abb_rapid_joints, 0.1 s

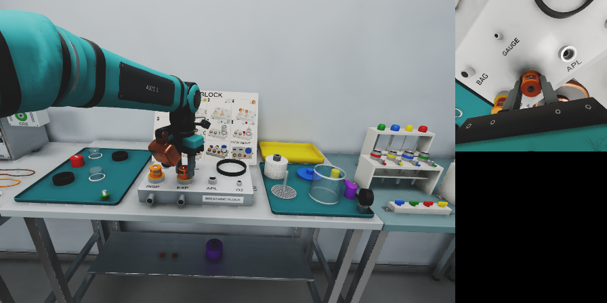R joints 33 -1 106 0 74 -166, 549 -316 83, 0 0 -100, -73 -68 0, 36. Camera -76 -241 436, 86 -29 -41, -30 -95 4
MoveAbsJ [32.9,-0.6,106.4,-0.1,73.9,-166.1], vmax, fine, tool0;
g_MoveTo 35.9;

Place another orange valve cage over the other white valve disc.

MoveAbsJ [32.9,-0.6,106.7,-0.1,73.7,-166.1], vmax, fine, tool0;
g_MoveTo 33.4;
